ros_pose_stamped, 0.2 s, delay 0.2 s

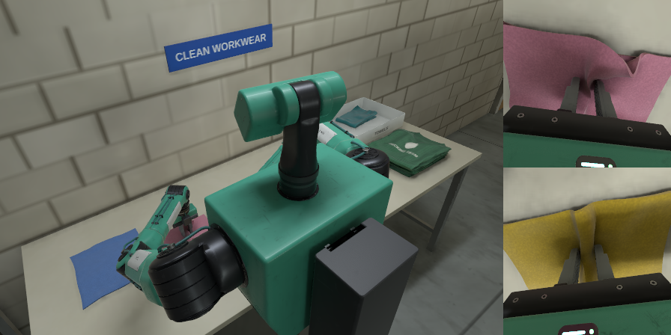R 472 -126 18, 1 2 -100, -4 -100 -2, 23. L 666 47 18, 0 0 -100, -1 -100 0, 24. Base. Camera -309 344 1025, 68 -45 -58, -58 -81 -5
right_pose: {position: {x: 0.4718, y: -0.1257, z: 0.0180}, orientation: {x: -1.000, y: 0.018, z: -0.003, w: 0.008}}
right_gripper: {position: 0.0231}
left_pose: {position: {x: 0.6664, y: 0.0469, z: 0.0185}, orientation: {x: -1.000, y: 0.005, z: 0.002, w: 0.001}}
left_gripper: {position: 0.0236}
base: {forward: 0.0000, left: 0.0000, turn_left: 0.000}

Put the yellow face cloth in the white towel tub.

right_pose: {position: {x: 0.4719, y: -0.1264, z: 0.0132}, orientation: {x: -1.000, y: 0.019, z: 0.001, w: 0.008}}
right_gripper: {position: 0.0154}
left_pose: {position: {x: 0.6659, y: 0.0481, z: 0.0133}, orientation: {x: -1.000, y: 0.000, z: 0.002, w: 0.001}}
left_gripper: {position: 0.0177}
